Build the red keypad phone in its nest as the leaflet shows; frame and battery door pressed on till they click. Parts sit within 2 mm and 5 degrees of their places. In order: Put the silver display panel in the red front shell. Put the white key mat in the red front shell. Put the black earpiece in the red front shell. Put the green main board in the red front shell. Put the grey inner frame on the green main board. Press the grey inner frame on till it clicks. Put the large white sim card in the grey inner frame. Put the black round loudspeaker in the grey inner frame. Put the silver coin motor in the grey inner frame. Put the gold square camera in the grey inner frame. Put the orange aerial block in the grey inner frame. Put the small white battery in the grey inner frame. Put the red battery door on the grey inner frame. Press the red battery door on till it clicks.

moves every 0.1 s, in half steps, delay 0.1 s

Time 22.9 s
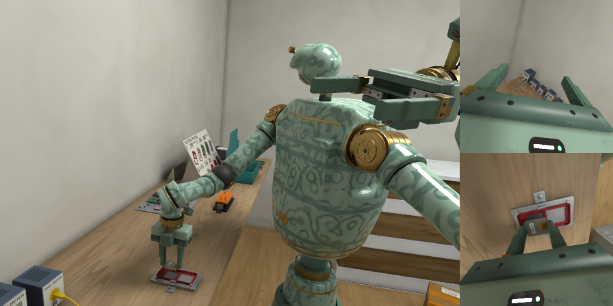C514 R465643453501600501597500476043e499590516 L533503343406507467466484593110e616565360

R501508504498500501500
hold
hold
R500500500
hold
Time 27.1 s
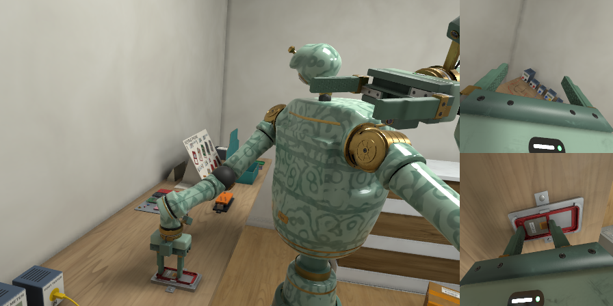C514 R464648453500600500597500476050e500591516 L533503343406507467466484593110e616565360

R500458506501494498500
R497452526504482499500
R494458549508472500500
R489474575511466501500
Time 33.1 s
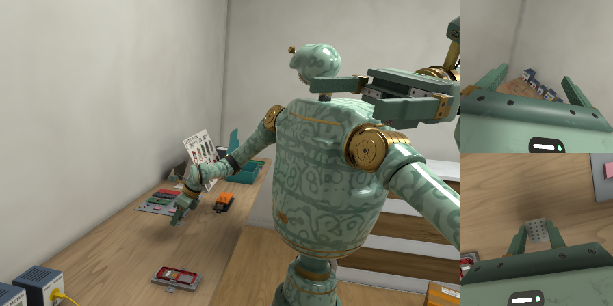C514 R457637514460591510524500597041e509595577 L533503343406507467466484593110e616565360

R527500400
R527500400
R527500400
R527498400
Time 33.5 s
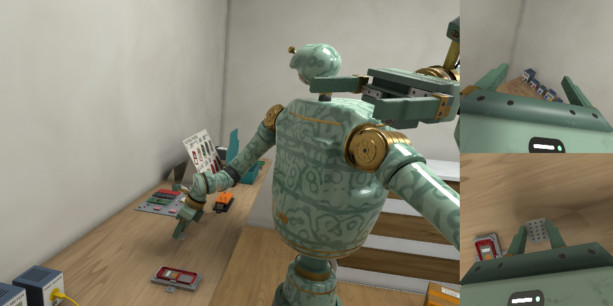C514 R464637489460591511525499597041e507603551 L533503343406507467466484593110e616565360

R527498400
R527500400
R527498400
R528500402
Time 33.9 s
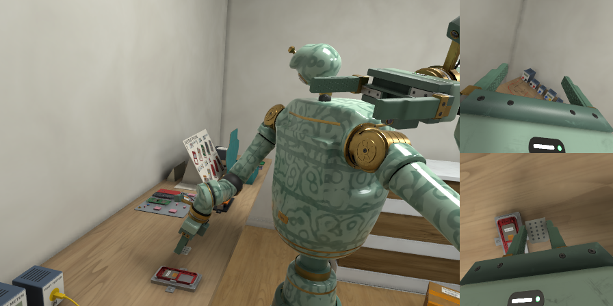C514 R470637467460591511525499597041e509602529 L533503343406507467466484593110e616565360

R526508410
R522516426
R511528458
R503536487
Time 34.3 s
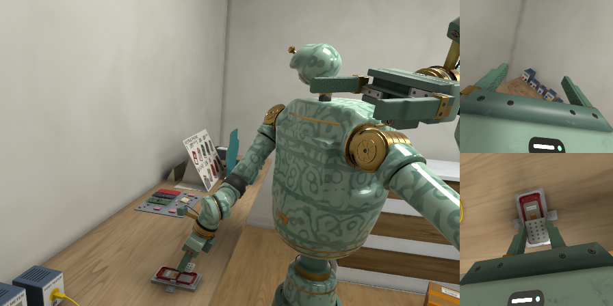C514 R474641451460591511525499597041e510599515 L533503343406507467466484593110e616565360

R500526500
hold
hold
hold
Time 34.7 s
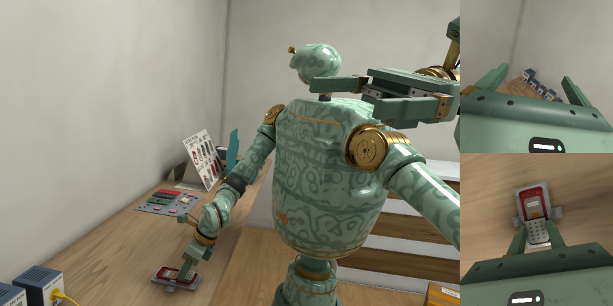C514 R474644451460591510524500597041e510599516 L533503343406507467466484593110e616565360

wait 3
R501502502498500501500
R501504504
R501508504
R500508500
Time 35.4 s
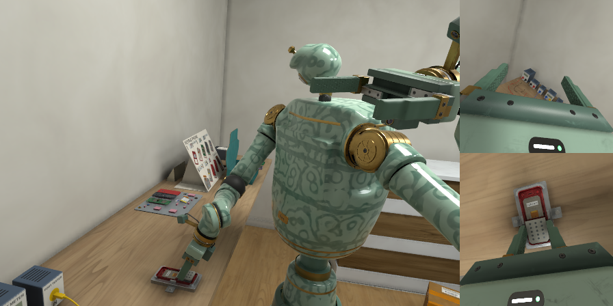C514 R474645451460591509524501597041e510599517 L533503343406507467466484593110e616565360

R500504500
hold
hold
hold
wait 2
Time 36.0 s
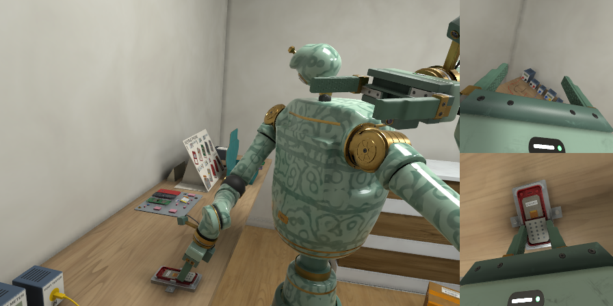C514 R474646451460591509524501597041e510599517 L533503343406507467466484593110e616565360

R500500500500500500507
hold
hold
hold
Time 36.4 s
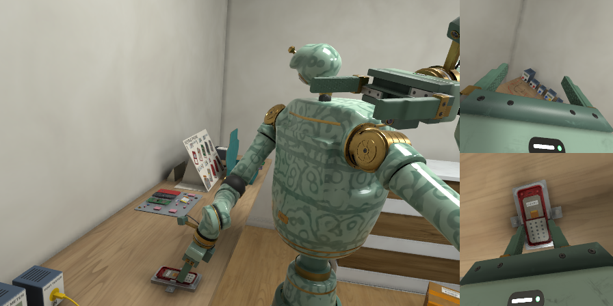C514 R474646451460591510524501597048e509599517 L533503343406507467466484593110e616565360

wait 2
R501476502
R498456509498504501497
R495456536500512500500
R489468569502518501497
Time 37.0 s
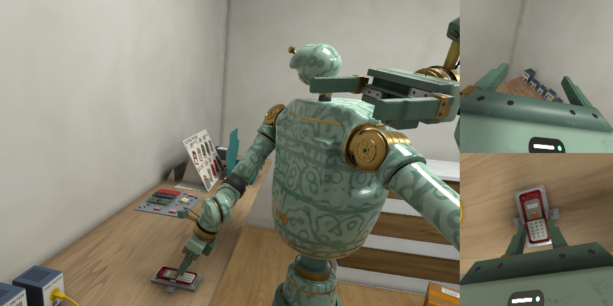C514 R474639455460591511528501596045e511600518 L533503343406507467466484593110e616565360

R487484592502522501500
R485496606502524501500
R484502610503524503500
R484502612503522503495
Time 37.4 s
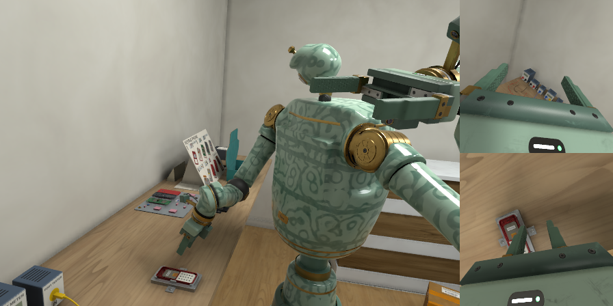C514 R471637476461591518544501590042e516607531 L533503343406507467466484593110e616565360

R484502612502522501500
R484502612502524501500
R486502611502524501500e519508565
R486502609502524501495
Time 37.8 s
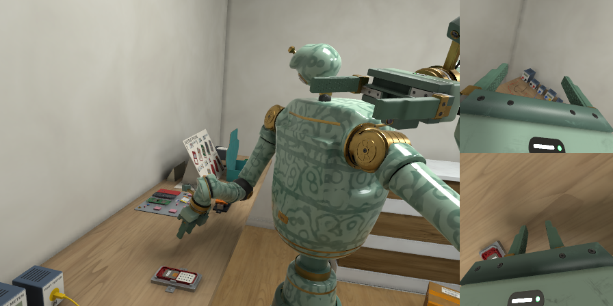C514 R467637500464590525558501581037e520610546 L533503343406507467467484593110e616565360

R486502609504522501500
R486502609504522501500
R486500609502524501500
R486500609502522501496
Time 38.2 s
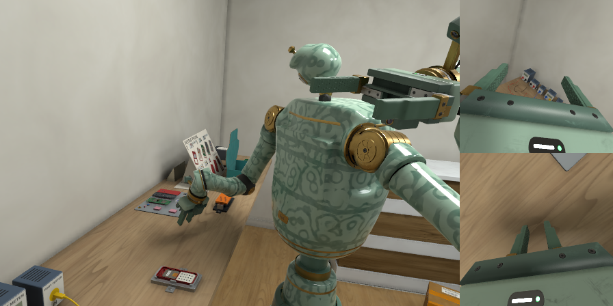C514 R464637524468589532571500570032e524610561 L533503343406507467466484593110e616565360

R488500609502522501500e507480573
R487500607502522501500
R485500607502522501500
R485500607504522501500
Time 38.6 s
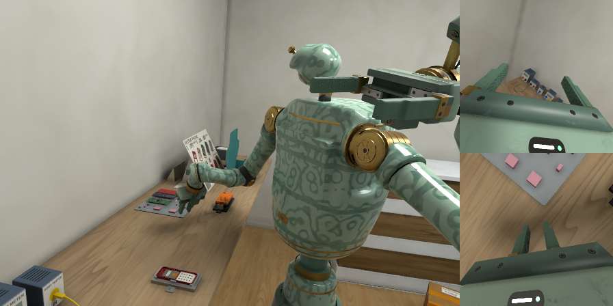C514 R461637548473588538582501557028e526604577 L533503343406507467466484593110e616565360

R487500607504522501500
R487500607502522499497
R487500607502524499500
R487500607502522501500
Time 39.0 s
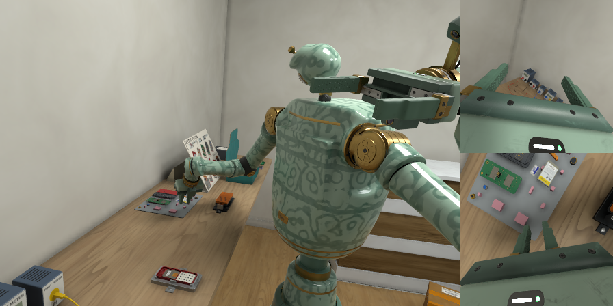C514 R458637572480587544591500542025e527597590 L533503343406507467466484593110e616565360

R487500607502522501500
R487500607504522501500
R489500604504522501500
R487500607502522501497e500476523
